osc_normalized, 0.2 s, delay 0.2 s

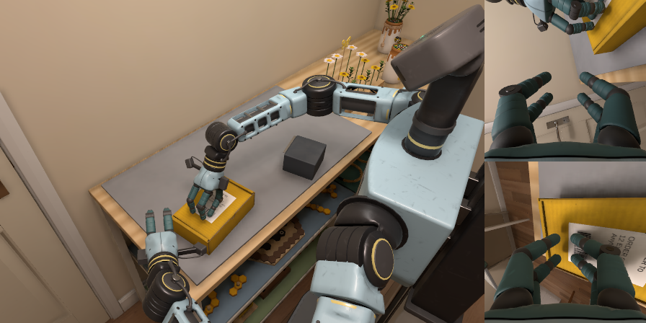R 484 149 95, 1 46 -89, -2 -89 -46, 14, tips 18 -14 131, 19 15 131, -19 17 132, -19 -14 131. L 486 290 191, 74 -61 -28, -15 26 -95, 40, tips 19 28 131, 19 -28 131, -19 -28 131, -19 28 131. Base. Camera 53 577 846, 41 -60 -69, -82 -57 0

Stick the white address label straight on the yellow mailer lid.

[-0.001, -0.105, 0.124, 0.000, 0.000, 0.000, 0.33, 0.000, -0.078, -0.001, 0.000, 0.063, -0.010, 0.000, 0.059, -0.011, 0.000, -0.076, -0.001, 0.000, 0.000, 0.000, 0.000, 0.000, 0.000, 0.28, 0.000, 0.000, 0.000, 0.000, 0.000, 0.000, 0.000, 0.000, 0.000, 0.000, 0.000, 0.000, 0.000, 0.000, 0.000]
